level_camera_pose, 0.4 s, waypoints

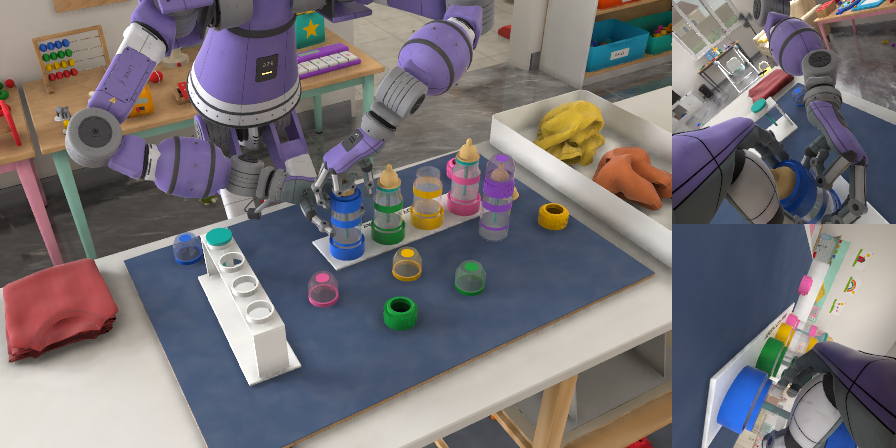R -13 768 1066, 59 28 -75, 79 0 62, 50, tips 15 14 125, 25 79 125, 7 79 125, -10 43 56. L -9 696 1058, 1 100 1, 95 -1 31, 69, tips 15 -5 125, 24 -88 125, 6 -89 126, -10 -40 65. Base. Camera 841, -2 58 81, 100 4 0
R497692516559528425579500562050t500500500i500500500m500500500r500500500 L498674515501600501595499531069t500500500i500500500m500500500r500500500 B500500500

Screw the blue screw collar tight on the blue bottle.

R497692516560528425579500562035t504541487i498479496m499479494r500500501 L498674515501600500567499574068r500500501
